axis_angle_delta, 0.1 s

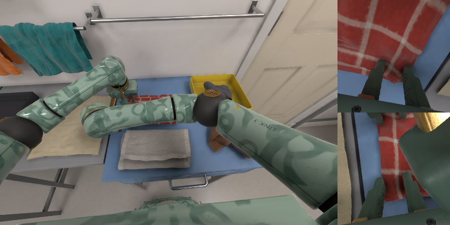R 477 161 818, 55 1 -84, 1 -100 -1, 27. L 588 146 816, 24 0 -97, 0 100 0, 28. Base. Head -5 55. Camera 171 -6 1282, 57 -5 -82, -9 -100 0

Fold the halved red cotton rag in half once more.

right position: 0.0 -0.3 -0.2; rotation: -0.16 0.96 -0.23 0.1; gripper: 2.2
left position: 0.0 -0.4 -0.2; rotation: -0.25 0.45 0.86 0.1; gripper: 2.0
base: 0.0 0.0 0.0
